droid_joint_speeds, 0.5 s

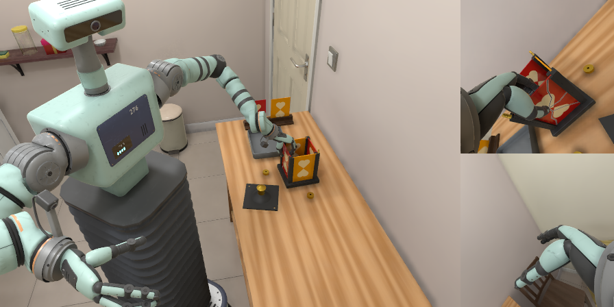R joints 3 77 25 127 -131 56 -86, 446 -340 581, 61 74 -27, 77 -63 1, 81, tips 13 -10 103, 18 89 104, 3 90 105. L joints -6 77 -30 109 30 -62 109, 344 502 131, 7 6 -100, -79 -61 -9, 22, tips 13 -22 104, 20 -56 105, 5 -57 105. Torso joints 426. Base. Camera 709 -501 1008, -41 65 -63, 87 49 -6

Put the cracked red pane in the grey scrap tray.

[0.00, 0.00, 0.00, 0.00, 0.00, 0.00, 0.00, 0.00, 0.000, 0.000, 0.000, 0.000, 0.000, 0.000, 0.000, 0.000, 0.000, 0.00, -0.01, 0.00, 0.00, 0.00, 0.00, 0.00, 0.84, 0.000, -0.009, 0.000, 0.000, 0.009, 0.000, 0.000, 0.010, 0.001, 0.000, 0.000, 0.000, 0.000]
